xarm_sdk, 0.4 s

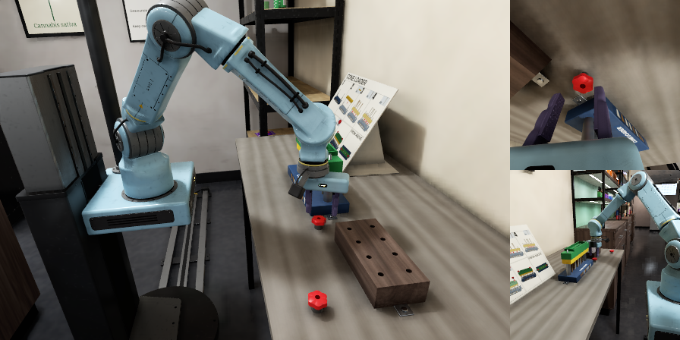R 487 -292 52, 0 -1 -100, -91 41 0, 46. Base. Camera 295 -897 428, 10 91 -40, 99 -12 -4
arm.set_servo_cartesian([486.8, -292.2, 52.2, 180.0, -0.4, -114.2])
arm.set_gripper_position(543)
base.move(0.0, 0.0, 0.0)

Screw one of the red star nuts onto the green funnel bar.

arm.set_servo_cartesian([491.1, -294.2, 28.1, 179.9, -0.4, -114.3])
base.move(0.0, 0.2, 0.0)
